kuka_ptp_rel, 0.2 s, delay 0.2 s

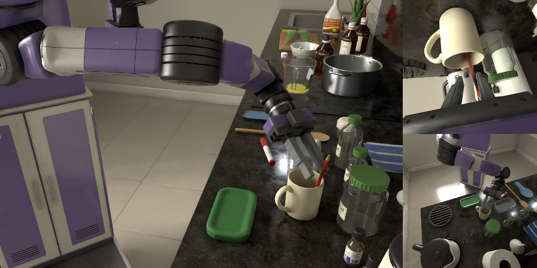R joints -35 97 -115 92 -127 105 -47, 687 502 1041, 85 -8 -52, 9 100 0, 30. Torso joints 469. Camera 1145 -46 1507, -76 43 -49, 50 87 -1

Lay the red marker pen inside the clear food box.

PTP_REL {A1 -0.02, A2 -1.33, A3 2.33, A4 0.51, A5 -1.24, A6 2.53, A7 -0.67}
GRIP(35.8)
SET_torso({t1 1.7})
